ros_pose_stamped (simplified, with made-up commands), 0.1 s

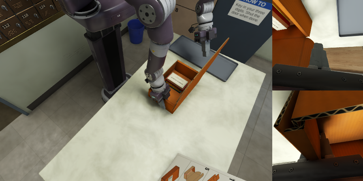R 472 -123 824, 42 1 -91, -3 100 0, 17. L 476 199 955, 56 -29 -78, 45 89 -1, 0. Base. Camera 591 -452 1519, -36 36 -86, 73 69 -1
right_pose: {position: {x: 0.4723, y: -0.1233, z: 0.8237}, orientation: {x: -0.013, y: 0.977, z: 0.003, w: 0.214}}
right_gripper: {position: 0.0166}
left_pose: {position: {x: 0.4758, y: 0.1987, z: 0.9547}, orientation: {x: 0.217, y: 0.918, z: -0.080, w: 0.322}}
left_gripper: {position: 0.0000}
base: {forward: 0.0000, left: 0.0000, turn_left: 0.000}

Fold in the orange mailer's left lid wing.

right_pose: {position: {x: 0.4730, y: -0.1228, z: 0.8224}, orientation: {x: -0.013, y: 0.975, z: 0.003, w: 0.221}}
right_gripper: {position: 0.0098}
left_pose: {position: {x: 0.5077, y: 0.2342, z: 0.9623}, orientation: {x: 0.256, y: 0.901, z: -0.096, w: 0.338}}
left_gripper: {position: 0.0004}
base: {forward: 0.0001, left: 0.0000, turn_left: 0.000}
